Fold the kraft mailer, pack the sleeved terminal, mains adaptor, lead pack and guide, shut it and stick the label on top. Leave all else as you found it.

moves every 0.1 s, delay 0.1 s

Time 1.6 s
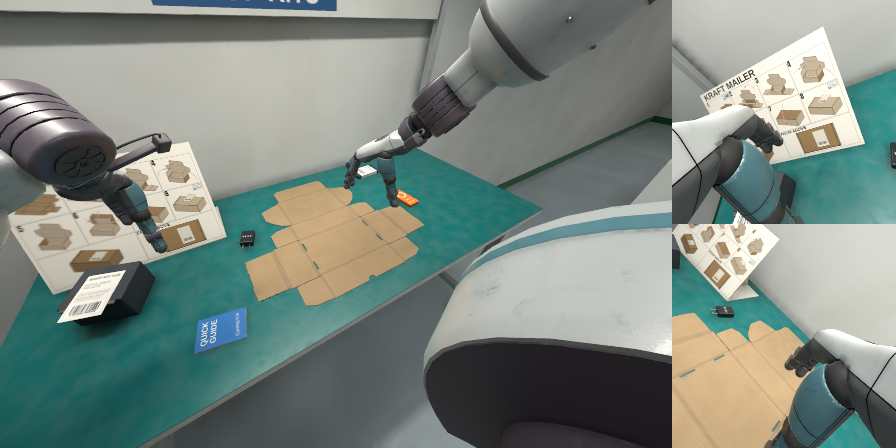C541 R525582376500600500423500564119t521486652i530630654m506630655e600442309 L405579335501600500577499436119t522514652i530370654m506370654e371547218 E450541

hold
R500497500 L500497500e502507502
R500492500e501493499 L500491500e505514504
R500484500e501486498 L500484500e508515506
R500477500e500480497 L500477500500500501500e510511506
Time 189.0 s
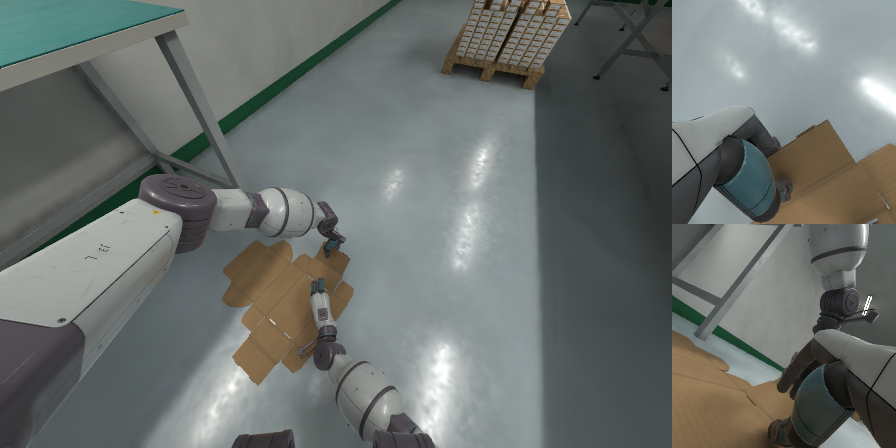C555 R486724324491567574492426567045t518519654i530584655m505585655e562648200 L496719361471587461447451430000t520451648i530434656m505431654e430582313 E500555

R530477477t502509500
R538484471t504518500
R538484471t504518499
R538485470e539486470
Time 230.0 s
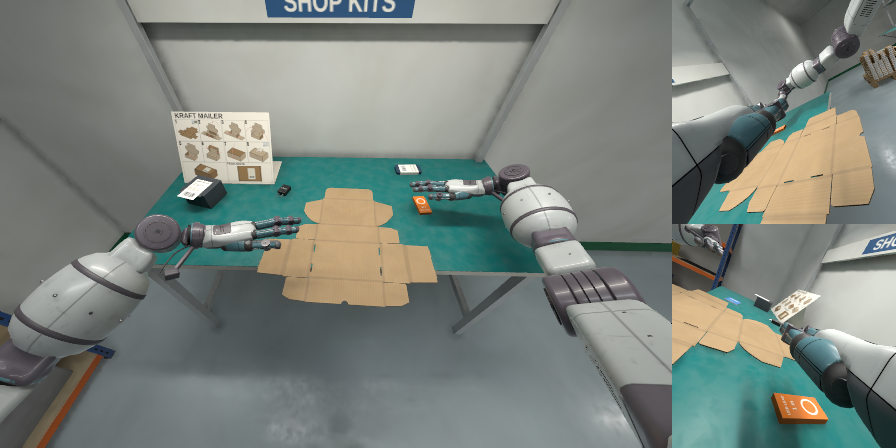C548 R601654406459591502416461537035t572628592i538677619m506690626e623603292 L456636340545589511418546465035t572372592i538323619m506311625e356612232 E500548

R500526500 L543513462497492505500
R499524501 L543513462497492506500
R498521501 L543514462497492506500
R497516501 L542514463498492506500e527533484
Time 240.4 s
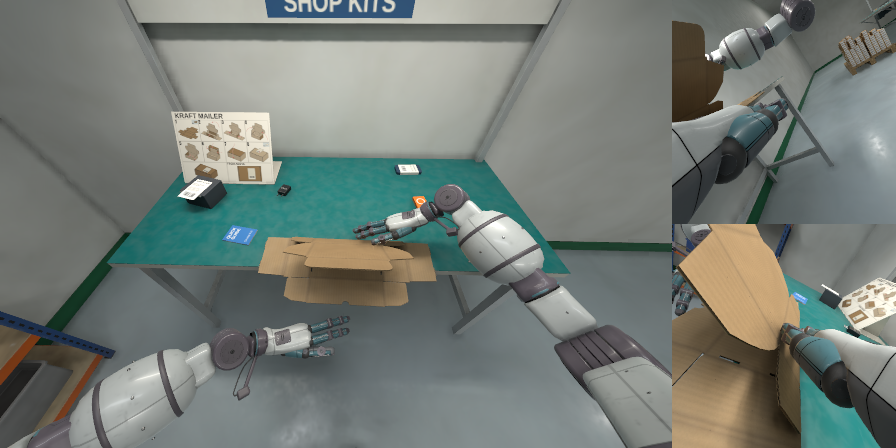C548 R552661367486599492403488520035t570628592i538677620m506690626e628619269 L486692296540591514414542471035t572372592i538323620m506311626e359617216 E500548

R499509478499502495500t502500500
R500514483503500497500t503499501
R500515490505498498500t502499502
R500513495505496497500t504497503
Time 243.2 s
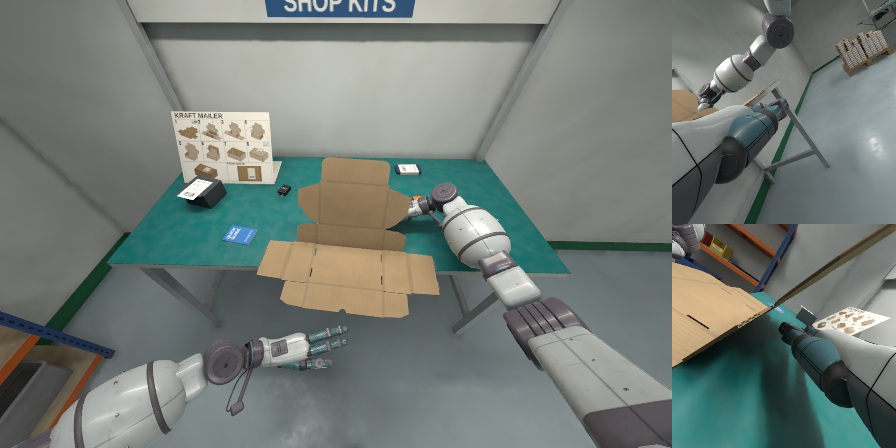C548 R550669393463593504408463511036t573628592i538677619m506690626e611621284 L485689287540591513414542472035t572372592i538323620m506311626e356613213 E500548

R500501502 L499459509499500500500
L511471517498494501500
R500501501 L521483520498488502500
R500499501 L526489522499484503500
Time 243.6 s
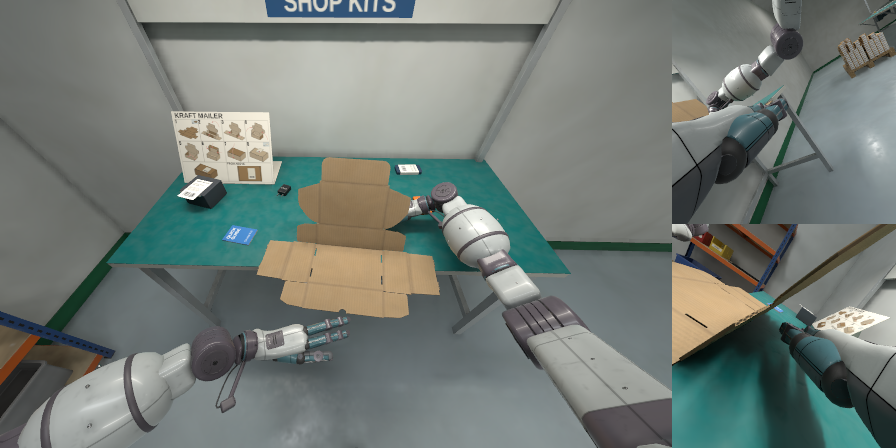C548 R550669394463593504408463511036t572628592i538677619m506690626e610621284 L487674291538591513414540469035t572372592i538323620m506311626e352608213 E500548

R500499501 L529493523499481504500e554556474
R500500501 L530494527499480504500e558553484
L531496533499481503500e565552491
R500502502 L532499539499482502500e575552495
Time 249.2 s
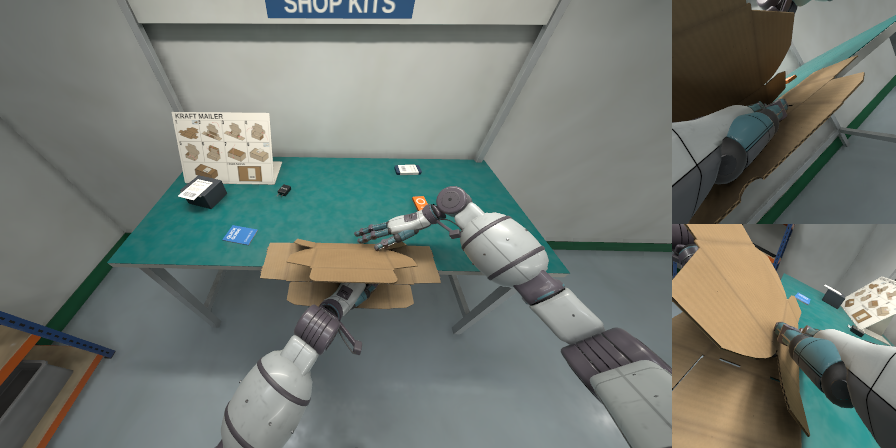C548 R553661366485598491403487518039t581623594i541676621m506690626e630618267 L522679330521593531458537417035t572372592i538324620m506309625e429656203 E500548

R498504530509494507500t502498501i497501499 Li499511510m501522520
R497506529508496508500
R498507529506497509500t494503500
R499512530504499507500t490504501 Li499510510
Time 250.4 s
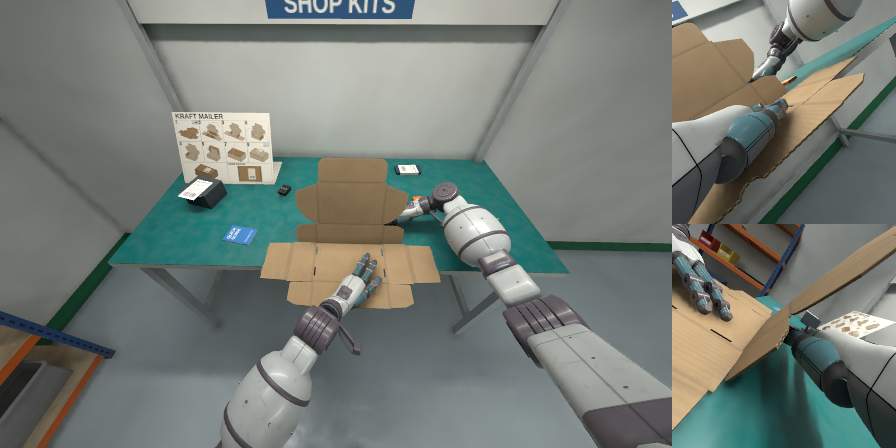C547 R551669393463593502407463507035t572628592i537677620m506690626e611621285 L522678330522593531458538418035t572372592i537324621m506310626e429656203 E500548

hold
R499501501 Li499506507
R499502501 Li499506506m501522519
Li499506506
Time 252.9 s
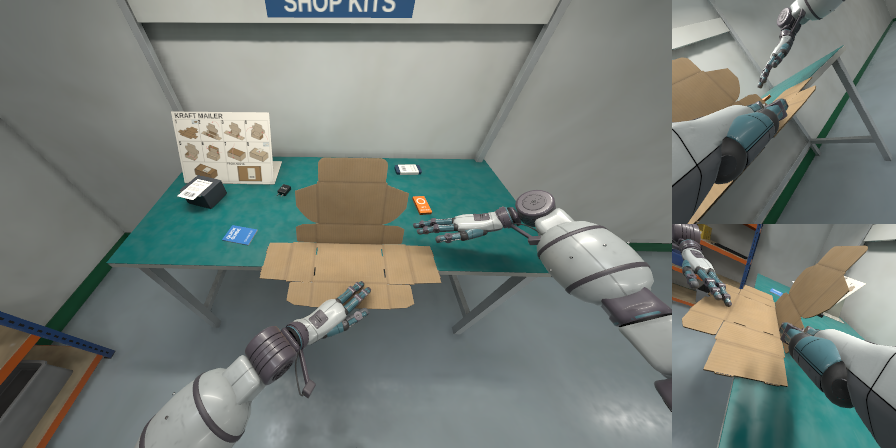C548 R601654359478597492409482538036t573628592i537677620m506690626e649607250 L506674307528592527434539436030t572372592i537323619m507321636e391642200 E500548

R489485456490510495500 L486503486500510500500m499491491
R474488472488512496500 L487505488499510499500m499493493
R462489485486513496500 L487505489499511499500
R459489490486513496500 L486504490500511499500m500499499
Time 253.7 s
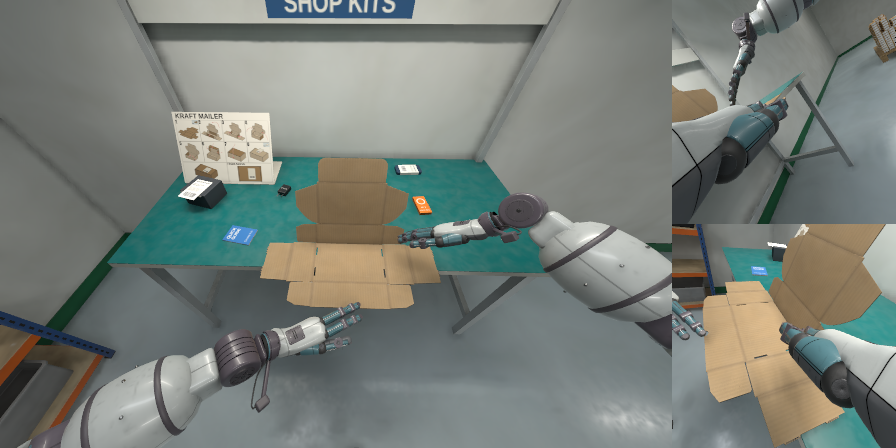C548 R574642337485592463430516569036t573628592i537677620m506690626e657597243 L494677295537591519419541459035t572372592i537323619m506311626e356614220 E500548

R460489490486513495500 L488506489500509499500
R460489490487513496500 L490510491499508499500
R460488490487513495500 L493516493499506499500
R460489489487513495500 L497523495
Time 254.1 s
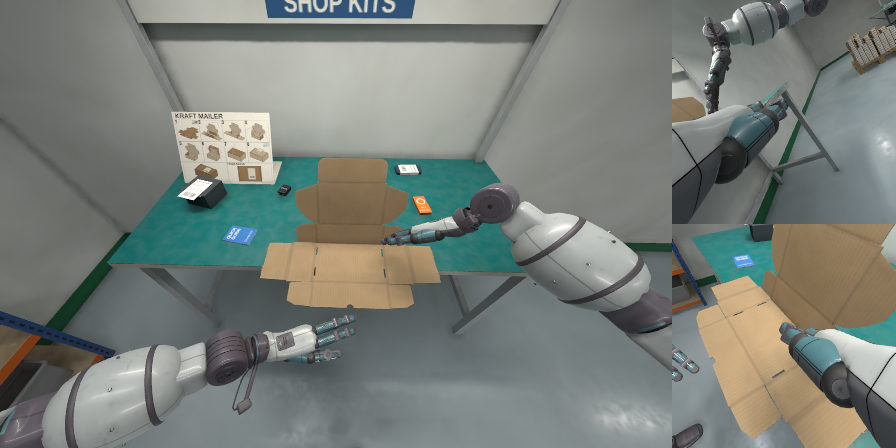C548 R559638333483585451444533576036t573628592i537677620m506690626e653600250 L490680291539591516415542468035t572372592i537323619m506311626e350605229 E500548

R458496492490510496500 L500527498
R455510497494506498500 L501527501
R458519501 L501523506500501499500
R466520502 L501518510500502498500
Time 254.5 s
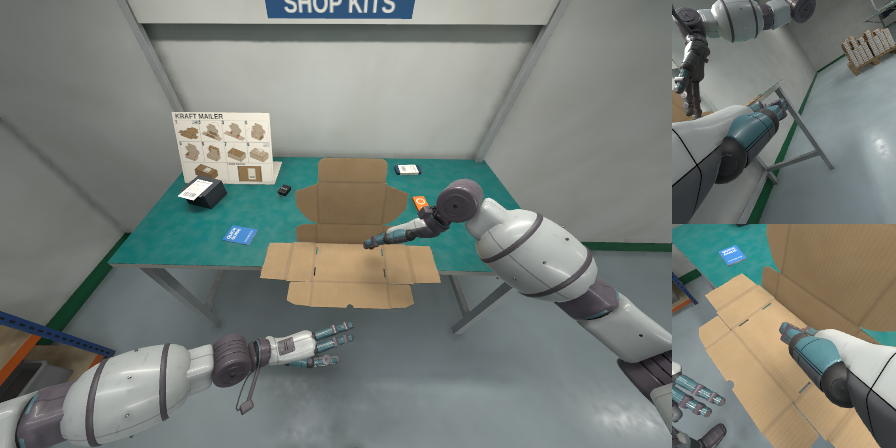C548 R541638331481579442456545577036t573628592i537677620m506690626e644607261 L490691291540590515415543469035t572372592i537323619m506311626e351604235 E500548

R474518502 L501513514500502498500
R480519502 L501511515500502499500
R489520501 L501509519
R497522500 L500507524500501500500
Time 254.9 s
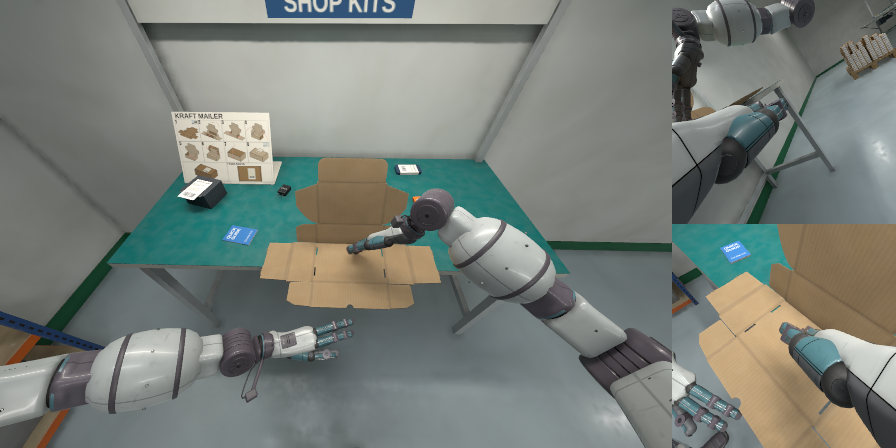C548 R531646331481579442455546577036t573628592i537677620m506690626e635615265 L491696296543589514415545472035t572372592i537323619m506311626e353600251 E500548

R500523499 L501503527
R501524498 L501501525
R500520499m495497503 L500501515
Rm494495506 L500501506
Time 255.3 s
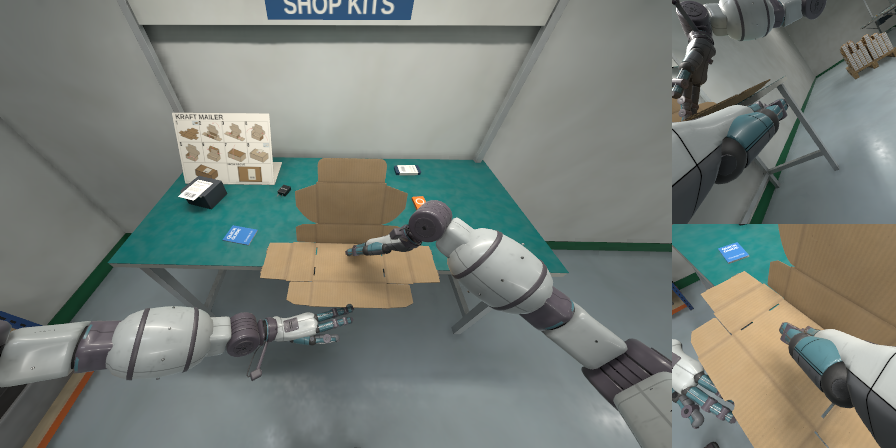C547 R530652333478583448455539581037t573628592i537677620m515693621e635617262 L490698307543589514415545472035t572372592i537323619m506311626e356595267 E500548

Rm489495506
Rm488496505
Rm487496506
Rm486495506
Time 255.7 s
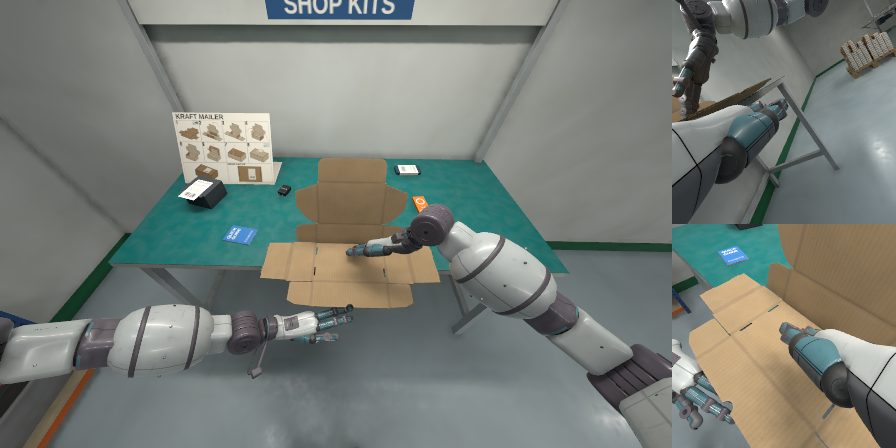C547 R530653333477584450455536582037t573628592i537677620m514692622e636617260 L491698307543589514415545472035t572372592i537323619m506311626e357595268 E500548

Rm488494507 L500501503
Rm488493508
Rm487493508
Rm486492509
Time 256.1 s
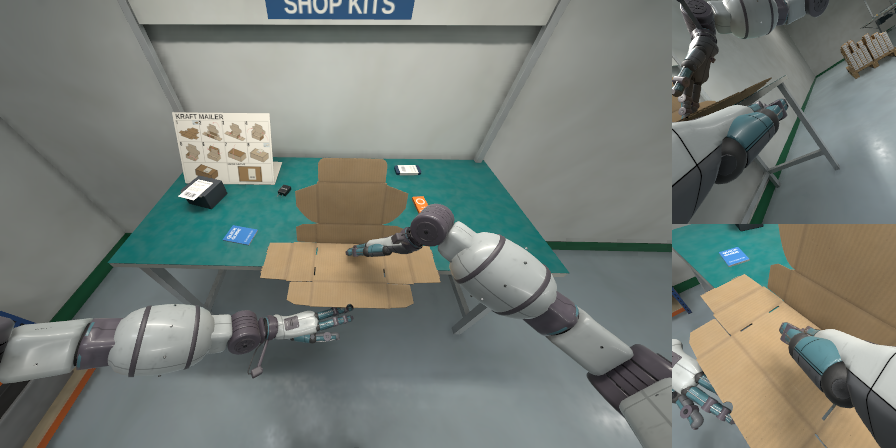C547 R530653333477584451455536582036t573628592i537677620m512691623e636617260 L491698308543589514415545472035t572372592i537323619m506311626e357595268 E500548

Rm485492509
Rm485492509 L500500502
R501514500m484491509 L499491503
R501517500m483491508 L497478503500501500500
R501517499m482492508 L496469502499501501500
Rm482491509 L497465500498501503500
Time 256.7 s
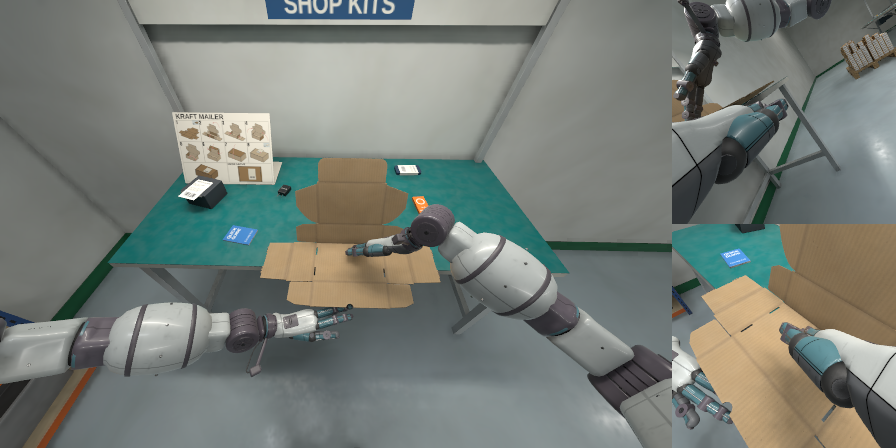C547 R530653333477585452454534582036t573628592i537677620m511691624e636617259 L490693308543589514415545473035t572372592i537323619m506311626e355593268 E500548

Rm481490510 L498464502498500504500e487495478
Rm480490509 L498463507499500505500m500499499e489497480
R501515500m480490508 L498466512499500505500e493495491
Rm480490508 L499470516499500504500m500498497e496491501
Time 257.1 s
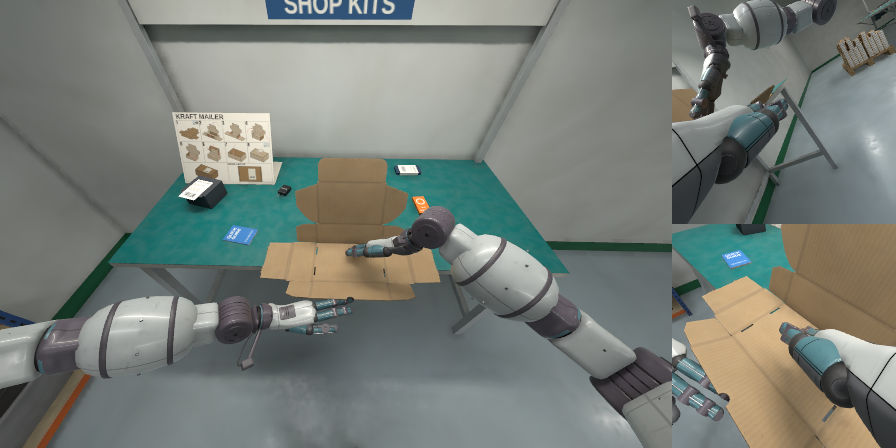C547 R530653333477585453453533582036t573628592i537677620m509691625e637618259 L489677309536592512412538472034t572372592i537323619m507312628e349589260 E500548

Rm480489509 L500476518498500503500e499491507
Rm480489510 L499479520498500504500m499497497
Rm480489510 L499484522498500504500
Rm479488510 L500486525498500504500m497496495
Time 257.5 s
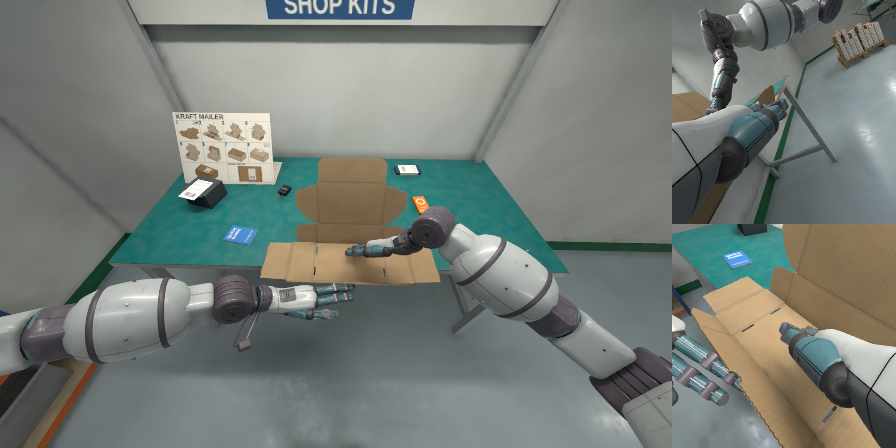C547 R530653333477585453453532582036t573628592i537677620m508691624e637617259 L488668314531595510410532472034t572372592i537323619m509312628e349586262 E500548

L500490528498499504500m496498497
Rm480488511 L500495530498499505500m494496495
Rm480488511 L499501530497498505500m493494493
Rm480487511 L499505529497498505500m492495493
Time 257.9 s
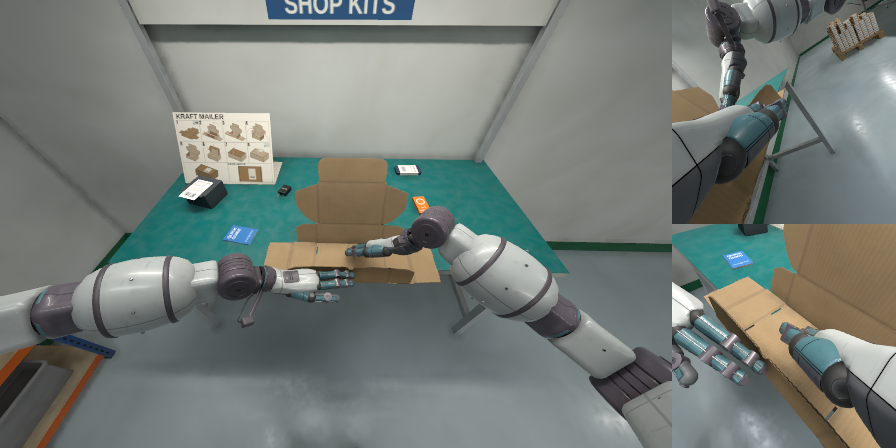C547 R530653333477585453452532582036t573628592i537677620m507690625e637617259 L488663323524597508407525473034t572372592i537323619m510313628e352584269 E500548

L499509526498498505500m492496494
L499512522498498504500m491497496
R502516500 L499514518498498503500m492498497
L499515515498498503500m491501501
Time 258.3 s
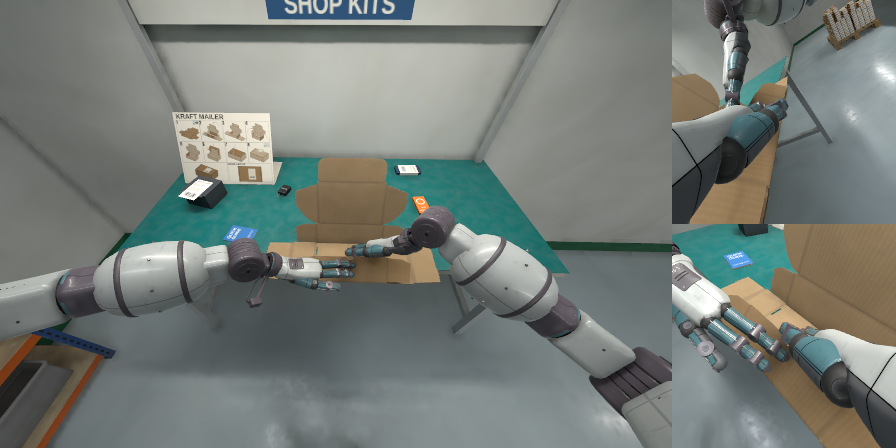C547 R530653333477585453452532582036t573628592i537677620m507690625e637617259 L487665332518598506406519473036t572372592i537323619m509307621e355584276 E500548

L500514512
Lm488504505
Rm482486511 Lm487505507
Lm486505508
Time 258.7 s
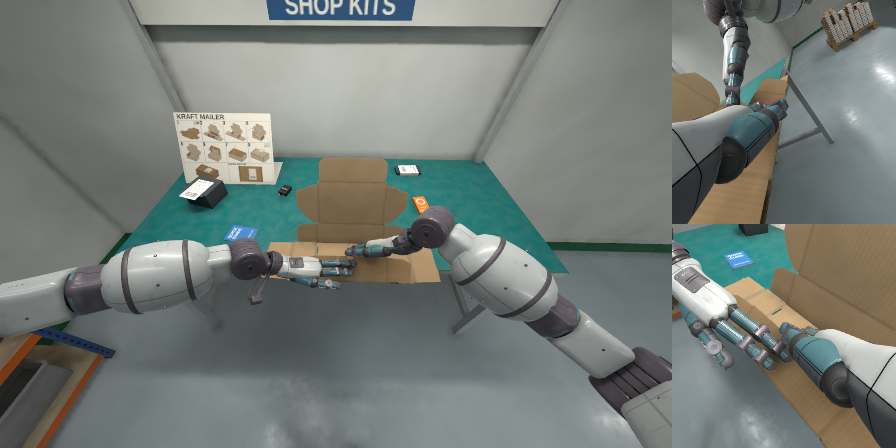C547 R530653333477585453453532582036t573628592i537677620m505691625e637618260 L487667334520598508406521475038t572372592i537323619m513305618e356585277 E500548

Lm486506508
Rm482486512 Lm485505506
Rm483485513 Lm484507508
Lm483506508
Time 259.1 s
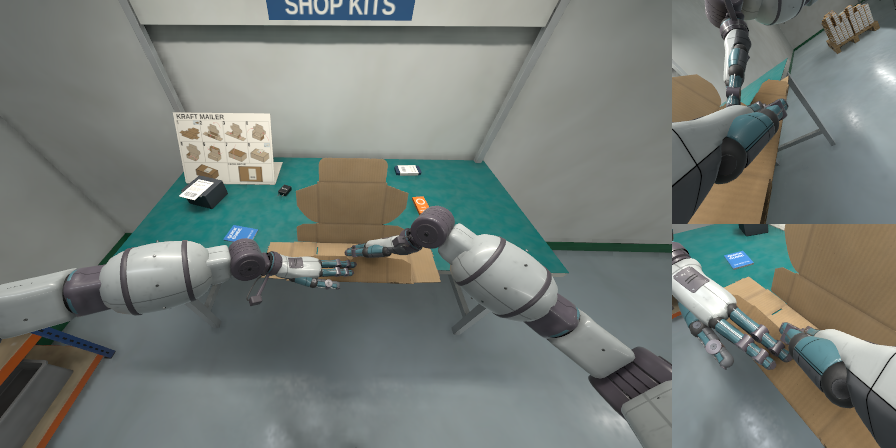C547 R530653333477585453452532582036t573628592i537677620m505691624e637618260 L487667335521597508406522475037t572372592i537323619m513306620e356585277 E500548

L501508507
L501502500495496505500m482507508
Rm483485514 L501494491496496502500m481506507
Rm483485514 L500492482497496500500m481507506e491496488
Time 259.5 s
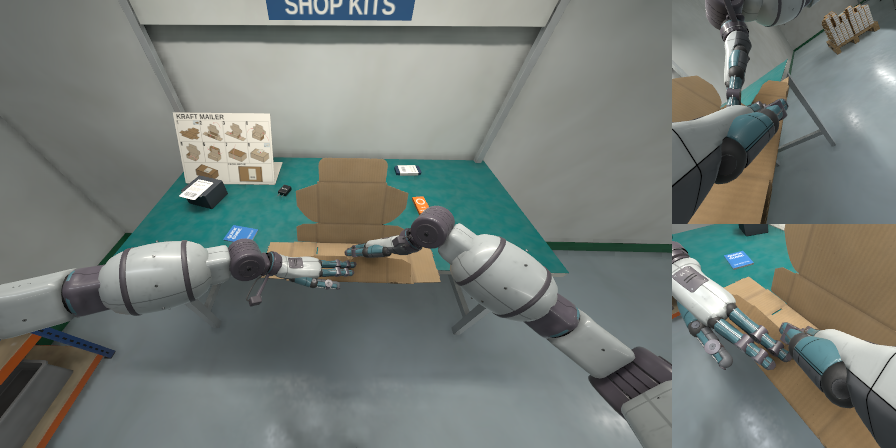C547 R530653333477585453452532582036t573628592i537677620m505690624e637618260 L488666333521597508406523475036t572372592i537323619m510308623e356585276 E500548

Rm483485513 L499495476498496497500e489497482
L500503472499497495500m490505504e490502479
L499510471500498495500m496504503
L492508471500499496500m500503503
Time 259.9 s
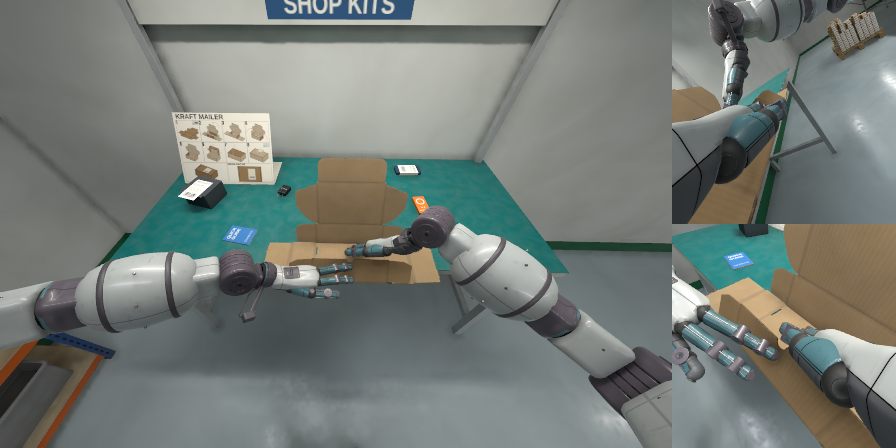C547 R530653333477585453452532582035t573628592i537677620m506689626e637618259 L488663321527596509408529473033t572372592i537323619m490314628e350584266 E500548

L482502473500499496500m503503503
L473493474m506499499
L468489474m509495495
L476490483499500499500m511494494
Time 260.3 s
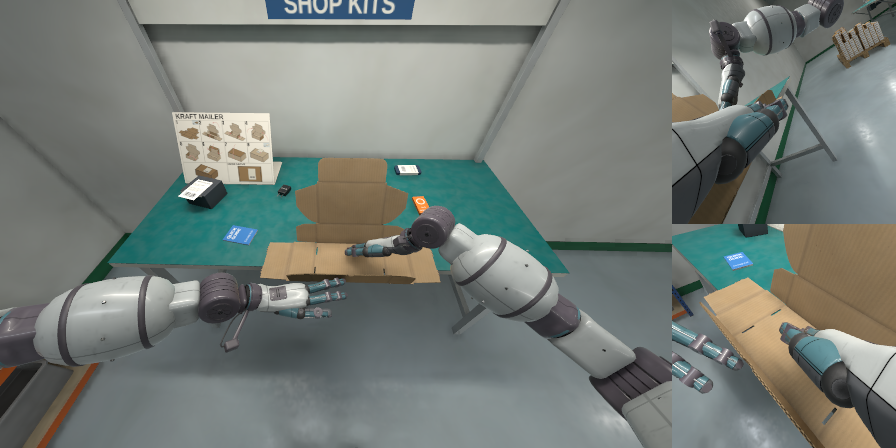C547 R530653333477585454452532582035t573628592i537677620m506689626e637617259 L481663310531594510410533472032t572372592i537323619m493317632e344579257 E500548

Lm510495496
hold
hold
L500501503
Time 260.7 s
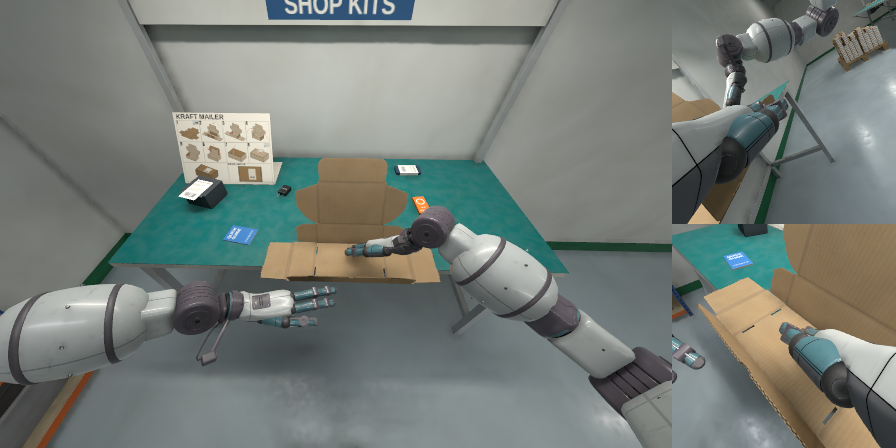C547 R530653333477585453452532582035t573628592i537677620m506690626e637618259 L475660306532594510410534472035t572372592i537323619m506310625e340572252 E500548

hold
Lt502501500i500501501
Lt519516509i498508510m500505505
Lt528548531i496521521m500518516
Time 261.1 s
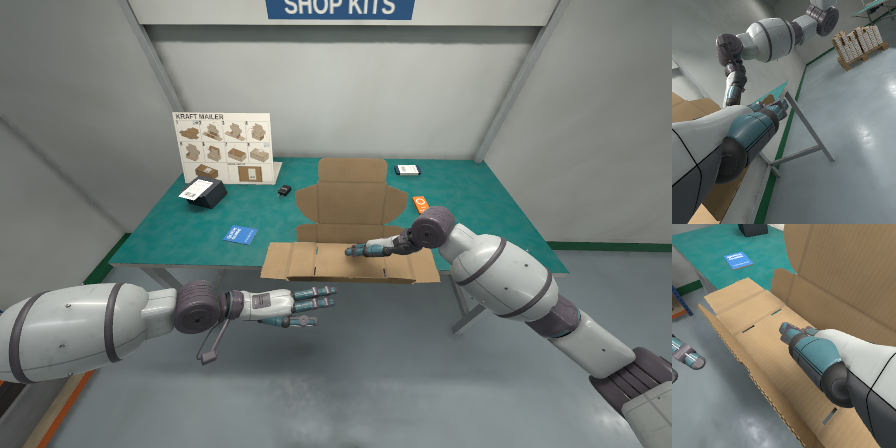C547 R530653333477585454452532582035t573628592i537677620m506689626e637617259 L475660306532594510410534472035t572372592i537323619m506310626e340572252 E500548

Lt509583551i494538529m499533522
Lt461606553i495538524m499543521
Lt425597532m500538513
Li499512505m500524506
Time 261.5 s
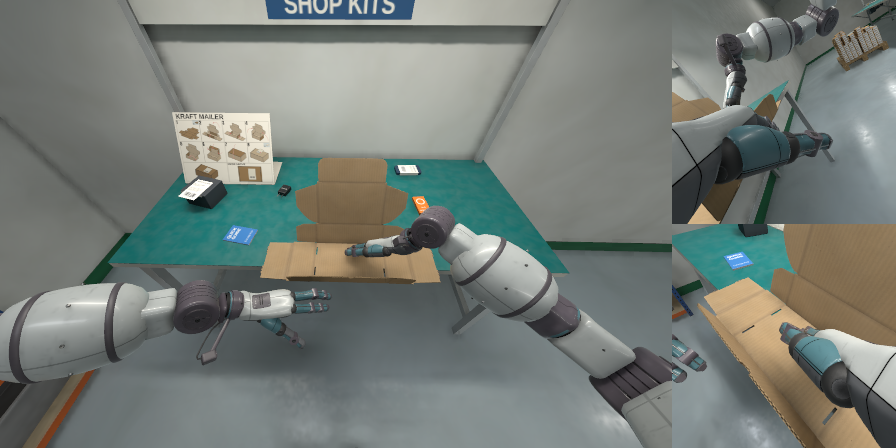C547 R530653333477585454452532582035t573628592i537677620m506689626e637617259 L475660306532594510410534472092t573470651i531363651m505351651e340572252 E500548

Lt471525499m500512502
Lt488510497
Rm483486511 L501497505498499499500t494498500i499503501m500505500
L502487513493495495500t495494500i499506501m500507500
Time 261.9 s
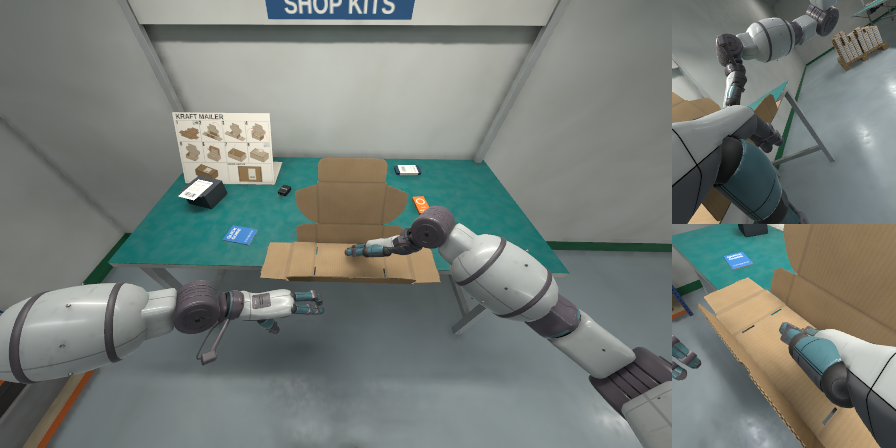C547 R530653333477585454452532582035t573628592i537677620m506689626e637617259 L475660306532594510410534472119t526510653i530370654m506369655e340572252 E500548

L502478519489492491500t498489501i500509501m500510500
Rm483486513 L502475522487491489500t500489500i500510500m500511500
Rm483485513 L501478521486491489500t500490500i500509500m500511500
L501481521486491490500t500491500i500510500m500511500
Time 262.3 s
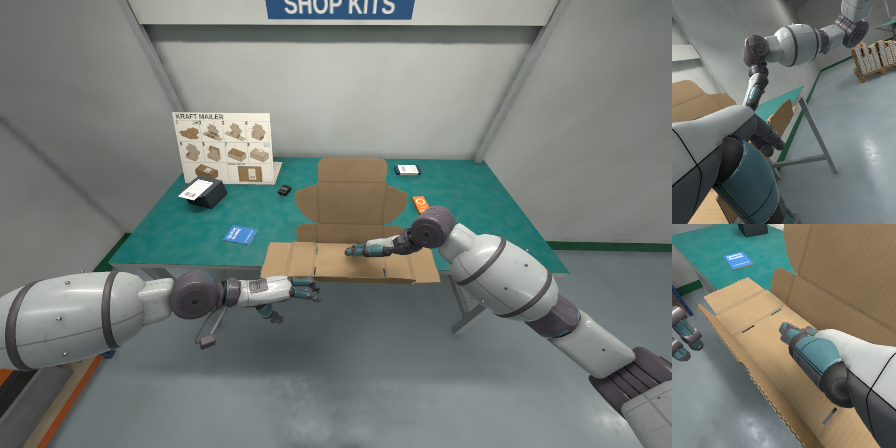C547 R530653333477585453452532582036t573628592i537677620m506690626e637617259 L477650312543590500419539456097t521499654i530382655m506381655e339569253 E500548

Rm482486512 L500483520487491490500t500491500i500510500m500511500
L498486519487491489500t500496500i500510500m500510500
L496489517487491489500t500498500i500504500m500505500
L496491517487491489500t500498500i500504500m500503500
